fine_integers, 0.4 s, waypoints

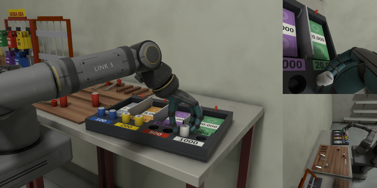R 308 -383 51, 1 0 -100, 79 -61 1, 30, tips 12 19 105, 18 61 106, 3 61 106. Base. Camera -234 -670 324, 76 59 -29, 61 -79 -1
30829,-38309,5145,28168,13789,143,2993,1216,1855,10503,1801,6075,10577,328,6140,10589,0,0,0

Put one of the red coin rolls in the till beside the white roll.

30812,-38146,7527,28170,13791,141,3676,1289,1454,10419,1786,6384,10474,324,6447,10518,-5,-7,-1
